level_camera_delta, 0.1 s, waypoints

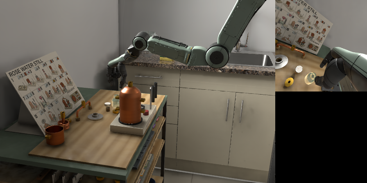R -101 514 1569, -4 100 2, -82 -5 57, 21, tips 19 28 148, 20 85 150, 8 52 89, -13 48 79. Base. Camera 1504, 0 33 94, 100 -1 0

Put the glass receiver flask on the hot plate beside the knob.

R499520504501500501501t500500501i500500500m500500500r500500500 B500500500
